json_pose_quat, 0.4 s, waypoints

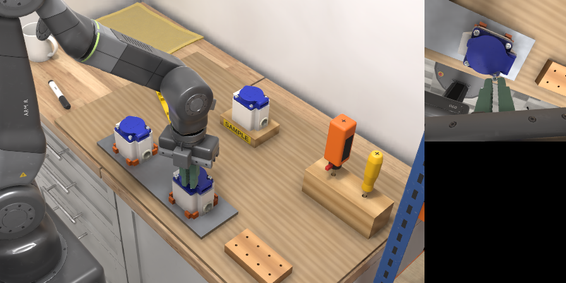R 386 -138 131, 0 0 -100, 47 -88 0, 8. Base. Camera -133 -793 991, 49 56 -67, 75 -66 1
{"arm": {"position": [0.386, -0.138, 0.131], "rotation": [0.001, 0.970, 0.244, 0.000], "gripper": 0.008}, "base": [0.000, 0.000, 0.000]}

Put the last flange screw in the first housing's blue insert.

{"arm": {"position": [0.386, -0.140, 0.129], "rotation": [0.000, 0.970, 0.244, 0.001], "gripper": 0.005}}
